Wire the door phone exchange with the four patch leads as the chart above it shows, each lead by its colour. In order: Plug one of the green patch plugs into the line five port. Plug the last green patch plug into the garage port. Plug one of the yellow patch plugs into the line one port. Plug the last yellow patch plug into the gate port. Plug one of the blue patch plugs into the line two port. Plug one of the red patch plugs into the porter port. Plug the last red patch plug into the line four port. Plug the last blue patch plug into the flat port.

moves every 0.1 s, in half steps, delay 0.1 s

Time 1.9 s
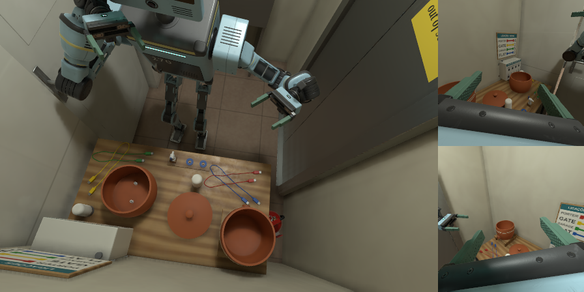C567 R445625374554510416419479445110e381679385 L555667349415506447449519584110e599721430

hold
R501492503e482484508 L500492500
R502474507497500501500e459458523 L501474503497500501500e500480500
R501456509e448438535 L500456504e500464500
R502448507e452434541 L500448504498500499500e502454501
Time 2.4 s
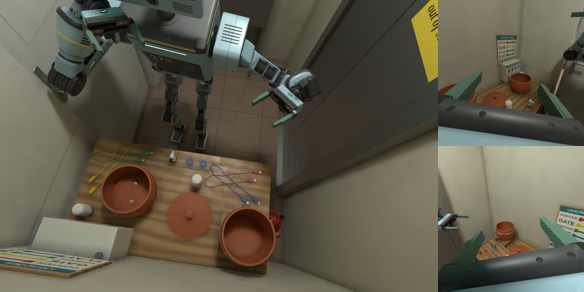C567 R445618375554509416419478446110e374671389 L555661350415505447449520583110e599716430

R501452503500500500500e462442543 L501450503e504450501
R501462498e468458543 L501462498e502456505
R498480493503500499500e470478544 L500480496502500501500e499466508
R496500488504500500500e478496530 L498500493504500500500
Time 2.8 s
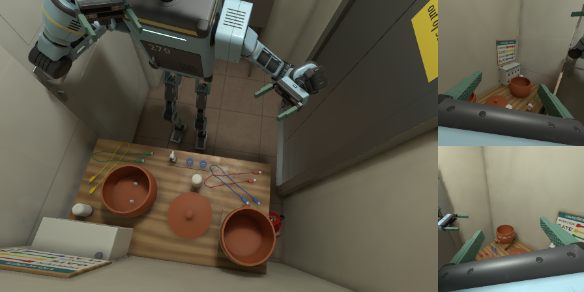C567 R445610375554509416419478446110e367660399 L555652350415505447449521584110e599707431

R495508490e489506511 L498508495
Re498504499
hold
hold
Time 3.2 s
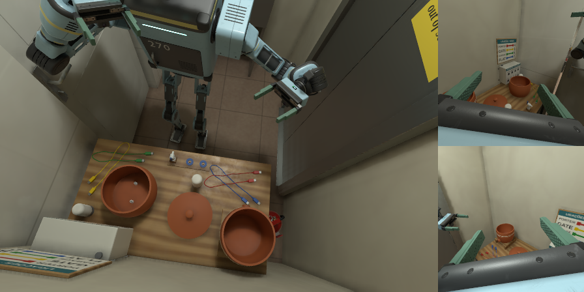C567 R445611373554510416419479445110e365661400 L555654349415506447449519584110e599706431

B500500501
B501503507
B504507519
B506512533
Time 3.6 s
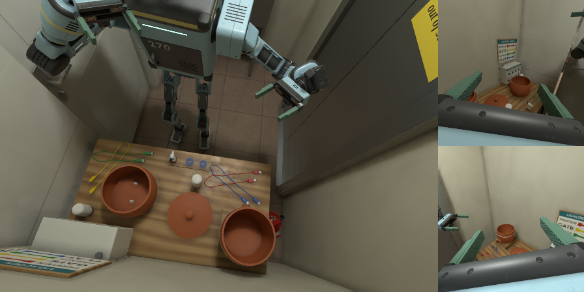C567 R449611371557510418421479442110e368661396 L560653351418506444446520582110e601706434

R506500496 B508517545
B510521555
B511525564
B511527570
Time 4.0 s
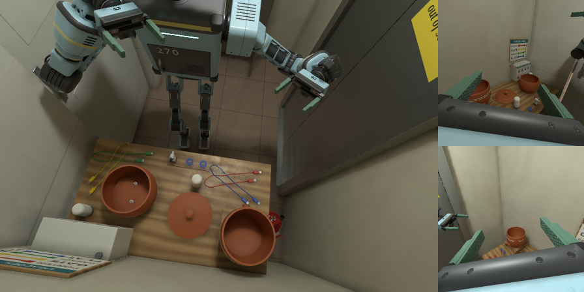C567 R471611363569510428431479431110e388661374 L583653360427506432434520573110e612706449

B512528573
B512528573
B512527571
B511525567
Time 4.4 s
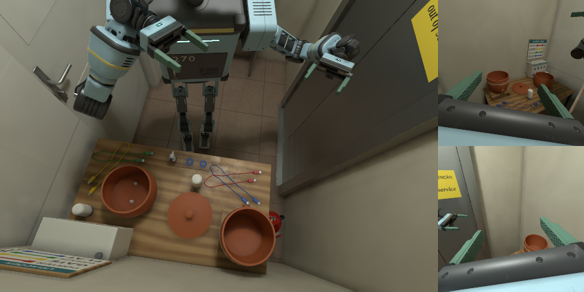C567 R504611357583510445448479417110e420661350 L614654379444506418420519556110e622706472

B510522560
B508518550
B506514539
B505510526
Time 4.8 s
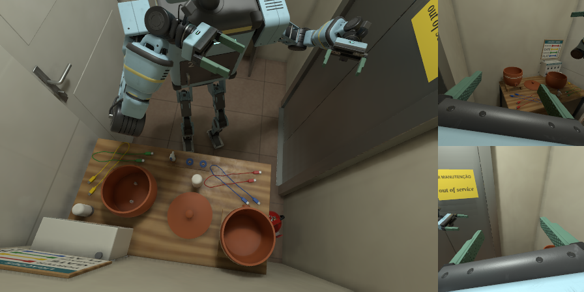C567 R528611358591510459461479410110e446661337 L633654397458506410412519543110e625706490

B503505512
hold
hold
hold
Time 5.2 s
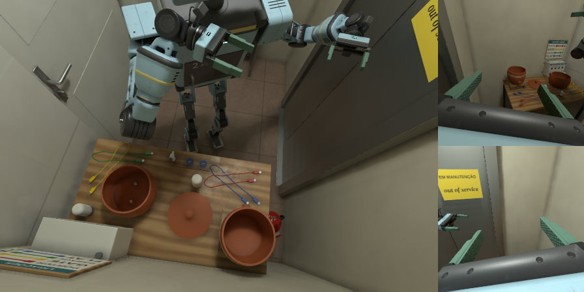C567 R530611358591510461463479409110e449661336 L635653399459506409411520541110e626706492

hold
hold
hold
hold
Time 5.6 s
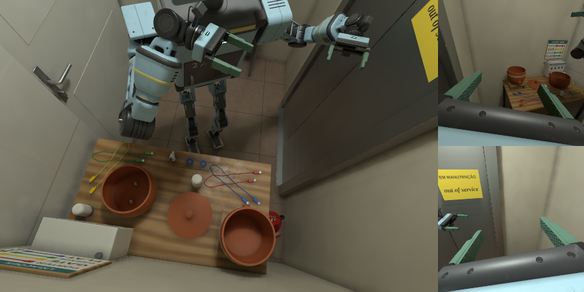C567 R531611358591510461463479409110e449661336 L635654399459506409411519541110e626706492

R486476509501506503460
R471458514503512503500
R445478493505516504500
R423516461509520505500
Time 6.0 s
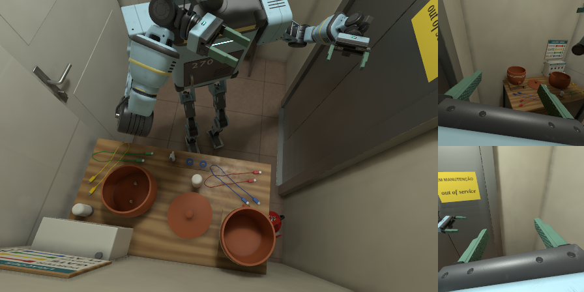C567 R522606358587513452455481413070e447653336 L635654400459506409411519541110e626706492

R416538441509520505500
R418546436507518505500
R423548438507518505500
R424548441507518505500
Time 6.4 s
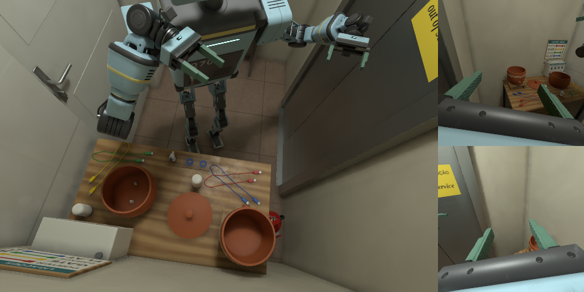C567 R505615345580519443445484418070e429663338 L635654399459506409411519541110e626706492

R423548440507518505500e424560530
R421548437507518505500e428560536
R421548437509518505500e429558543
R423548440507518503500e431554550
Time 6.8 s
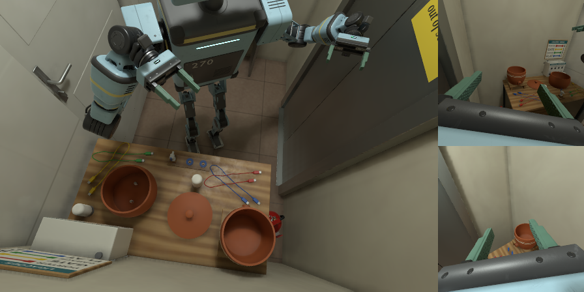C567 R488626332571525434435486425070e412676346 L635653399459506409411520541110e626706492

R421548439507518503500e437552553
R421550437507518505500e447550552
R421546439507520505500e456544552
R421548439507520505500e466542549
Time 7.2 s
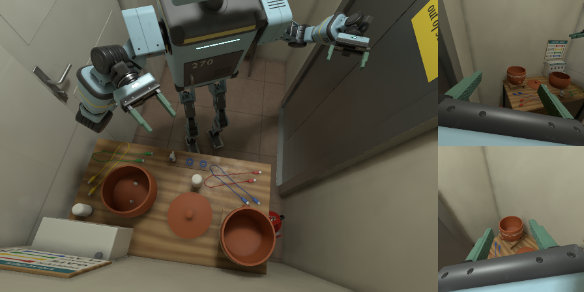C567 R471636318561530426426488434070e400688358 L635653399459506409411520541110e626706492

R422552442507518505500
R422552442507518503500
R420552445507520503500
R420556447507520505500
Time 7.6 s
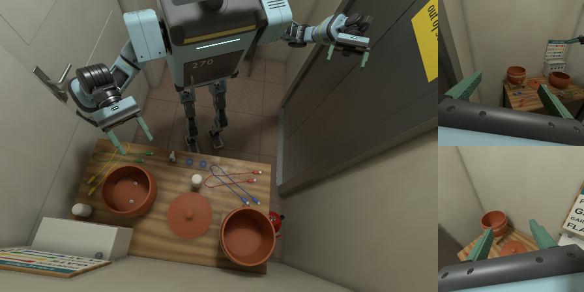C567 R453648306549536421418489444070e395697368 L635653399459506409411519541110e626706492

R420560452509518505500
R420564456509518504500e499536536
R422566459508520501500e505540536
R423568461506520500500e505536536
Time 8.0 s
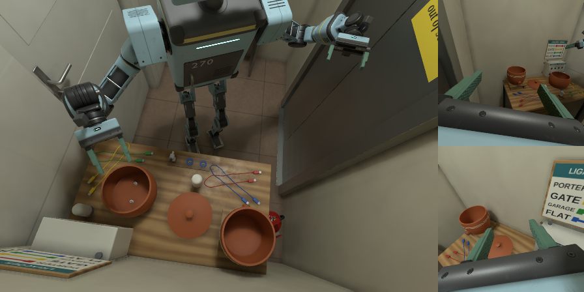C567 R435662296537542417411490455070e394705376 L635653399459506409411520541110e626706492

R423570466508518501500e503534536
R424574470509518499500
R424574475507520498500
R425576477507518498500
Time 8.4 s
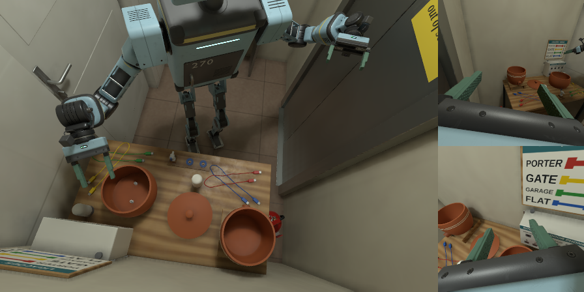C567 R418678289526547415406493467070e395712384 L635654399459506409411519541110e626706492

R426578480509518499500
R427580482509518499500
R427580482507518498500
R427580482507518498500
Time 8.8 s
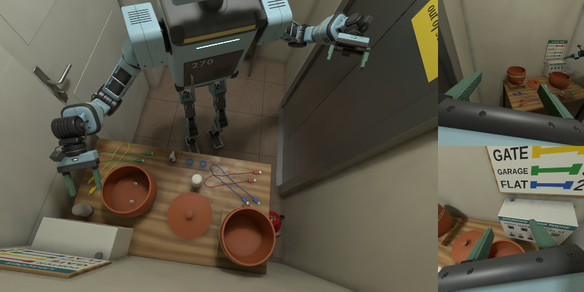C567 R402696284516552416402496479070e397716391 L635653399459506409411520541110e626706492

R426580482509520499500e511514511
R427578482509520499500e511512504
R427580482507518498500e507508503
R427580484507518498500e506504500
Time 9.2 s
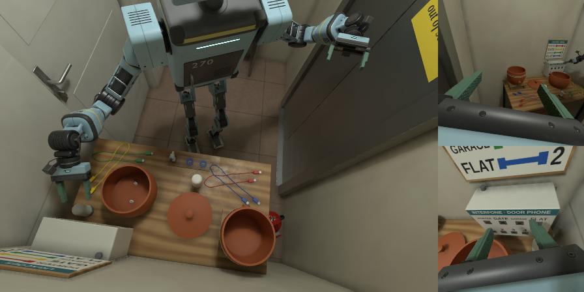C567 R386714281505557418400498493070e398719393 L635654399459506409411519541110e626706492

R428582487509518499500e506502496
R435584490509520499500
R452588503507518498500
R470588516507518498500
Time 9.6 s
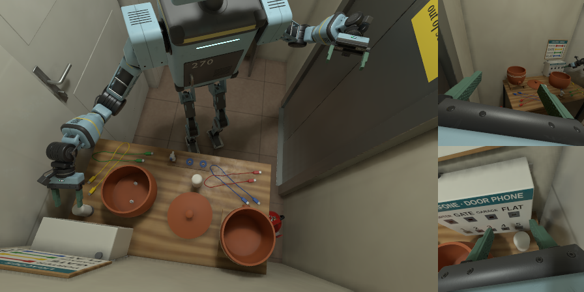C567 R371735280493562422400499508070e400720392 L635654399459506409411519541110e626706492

R488572521505514498500
R499550519503510497500
R500526511
hold
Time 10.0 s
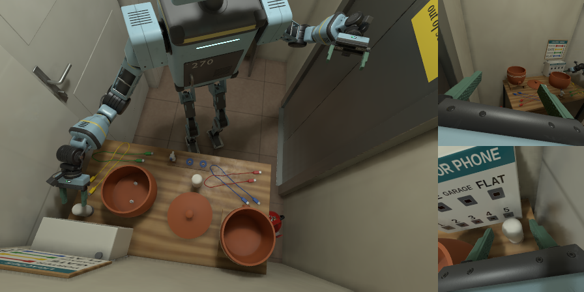C567 R371744283489564424401500514070e403724396 L635653399459506409411519541110e626706492

R500500500
hold
R501504498500500500497
R500524489e511504489
R499546480e516504481
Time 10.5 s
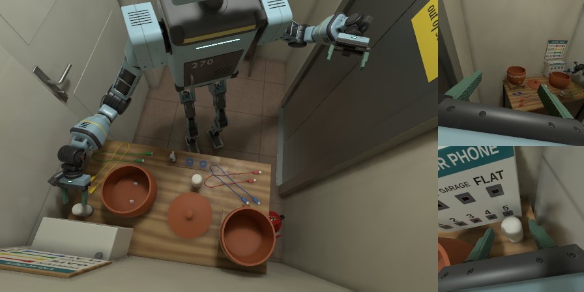C567 R371747282489564424401500514067e404724395 L635654399459506409411519541110e626706492

R501548475
R499536476
R499520487
hold
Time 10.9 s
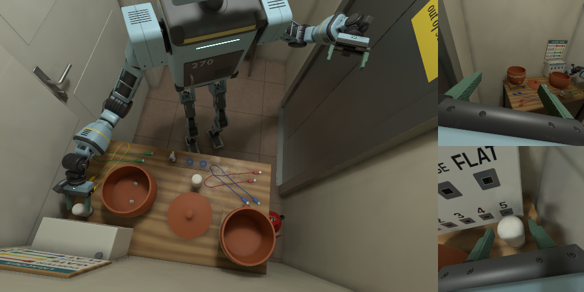C567 R371755277489564424401500514067e406723391 L635653399459506409411520541110e626706492

hold
R499500502500500500475
hold
hold
hold
